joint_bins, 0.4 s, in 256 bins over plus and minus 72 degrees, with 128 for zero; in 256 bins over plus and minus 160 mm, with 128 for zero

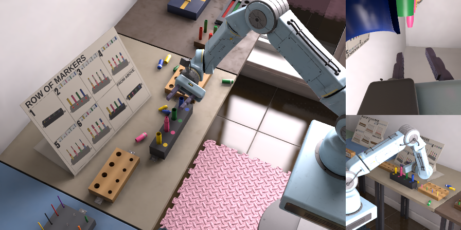R joints 18 59 9 97 52 98 -14, 617 75 162, 18 98 -6, -97 17 -16, 43. Torso joints 519. Base. Camera 219 863 1207, 27 -55 -79, -89 -45 0

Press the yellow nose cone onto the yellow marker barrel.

117 135 120 84 73 138 146 153 128 128 128 128
